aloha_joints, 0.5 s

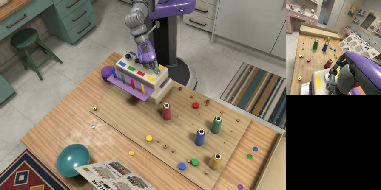R joints 18 101 62 24 -71 -20, 662 -95 242, -2 21 -98, 100 9 0, 4, tips 18 30 104, 18 64 105, 7 33 78, -8 30 71, -18 31 63. Torso joints 693. Base. Camera 1384 -127 1037, -58 -4 -81, 8 99 -11
[0.311, 1.761, 0.062, 0.425, -1.235, -0.356, 0.04, 0.018, 0.030, 0.104, 0.018, 0.064, 0.105, 0.007, 0.033, 0.078, -0.008, 0.030, 0.071, -0.018, 0.031, 0.063, 0.693, 0.000, 0.000, 0.000]

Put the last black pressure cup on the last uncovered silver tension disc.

[0.310, 1.726, 0.059, 0.430, -1.203, -0.370, 0.01, 0.018, 0.031, 0.103, 0.019, 0.061, 0.103, 0.007, 0.034, 0.079, -0.009, 0.030, 0.070, -0.017, 0.031, 0.063, 0.693, 0.000, 0.000, 0.000]
